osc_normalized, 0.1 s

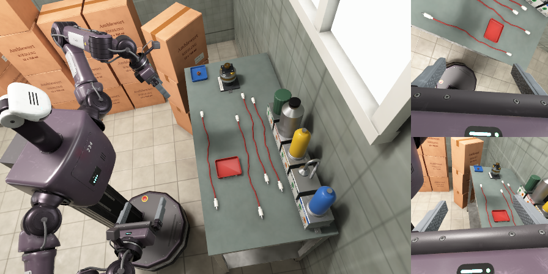R 382 -142 456, -8 95 -31, 96 16 24, 110. L 319 318 455, 40 -5 -91, 54 -79 28, 110. Base. Camera 697 -341 1198, -19 51 -84, 98 16 -13

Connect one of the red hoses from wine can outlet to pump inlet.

[0.002, 0.006, 0.000, 0.000, 0.000, 0.000, -1.00, 0.003, 0.006, -0.002, 0.000, 0.000, 0.000, -1.00, 0.097, 0.092, 0.060]
